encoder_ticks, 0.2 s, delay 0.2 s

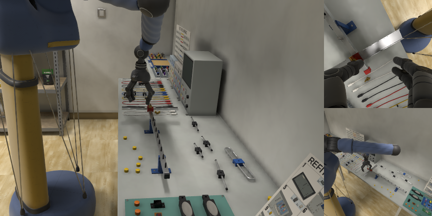R joints 50 86 -88 135 -64 -27 22, 348 -471 122, -1 0 -100, -36 93 0, 78, tips 0 -50 176, 15 50 178, -15 50 178. Torso joints 901. Base. Camera -605 -1659 676, 64 68 -37, 74 -67 6
2622,3022,1052,3581,1316,1737,2296,78,0,-50,176,15,50,178,-15,50,178,901,0,0,2048

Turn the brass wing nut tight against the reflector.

2626,3016,1059,3570,1309,1745,2291,80,0,-53,176,15,51,178,-15,50,178,901,0,0,2048
